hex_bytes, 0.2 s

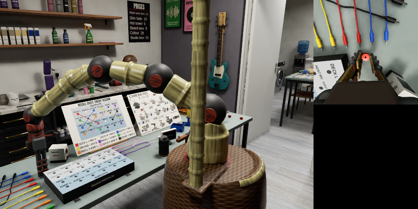R -562 601 989, 0 100 -1, -65 0 76, 23. Base. Camera 629, 0 27 96, 100 1 0

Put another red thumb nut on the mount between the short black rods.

7DE7F878B800800800E7F800800800
